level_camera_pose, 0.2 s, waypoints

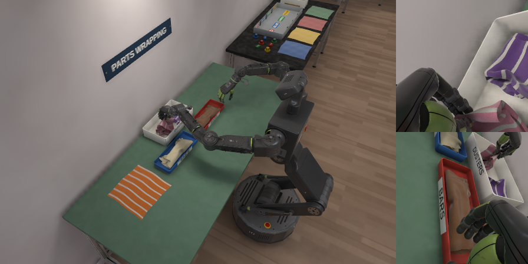R 182 1295 1524, -1 100 0, -88 -1 -47, 42, tips 15 18 124, 21 75 125, 4 75 125, -13 76 122, -28 78 109. L -232 1306 1358, -32 95 3, 51 20 -84, 0, tips 13 -36 124, 21 -51 126, 4 -51 125, -13 -47 121, -28 -49 109. Base. Camera 1407, -1 73 69, 100 1 0
R546824631499600500412499453042t500500500i500500500m500500500r500500500l500500500 L442827590468595503551520416000t500500500i500500500m500500500r500500500l500500500 B500500500

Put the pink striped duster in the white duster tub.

Ri500501500m500501501r500501500 L439829591468594507556525421000t503481493i499510496m500505497r500499500l500499500
